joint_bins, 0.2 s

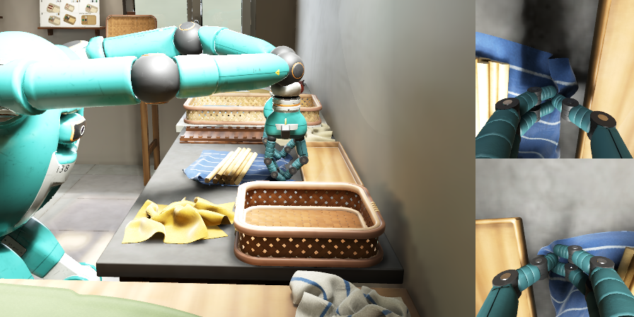R joints 122 41 -81 55 97 -89 -140, 665 -117 24, 1 0 -100, -100 1 -1, 0, tips 0 -4 142, 12 6 146, -12 1 143. L joints 132 35 -104 51 -63 80 39, 663 72 23, 1 0 -100, 100 -1 1, 0, tips 0 5 143, 12 -6 145, -12 -7 145. Torso joints 328. Base. Camera 609 -1269 391, -4 96 -27, 100 4 0

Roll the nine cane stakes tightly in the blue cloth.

128 128 128 128 128 128 128 0 128 119 133 128 136 131 128 136 131 128 128 128 128 128 128 128 0 128 137 132 128 121 131 128 120 131 128 128 128 128
